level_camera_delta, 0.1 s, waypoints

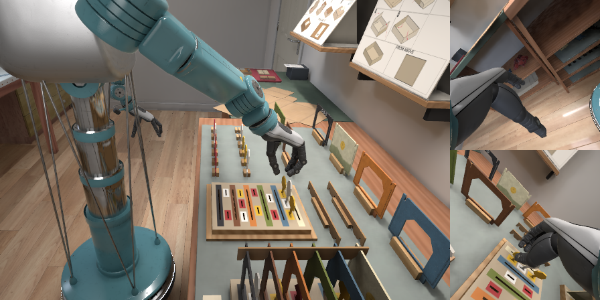R 164 378 592, 7 100 0, 99 -7 10, 14, tips 15 32 125, 22 61 125, 4 61 125. L -327 599 1178, -1 100 0, -98 -1 -21, 96, tips 15 12 123, 21 -106 124, 4 -106 125. Base. Camera 1317, 3 49 87, 100 -5 0

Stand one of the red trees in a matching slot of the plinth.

R464481563499500500501t500501500i500500500m500500500 L499500501500500499500 B500500500
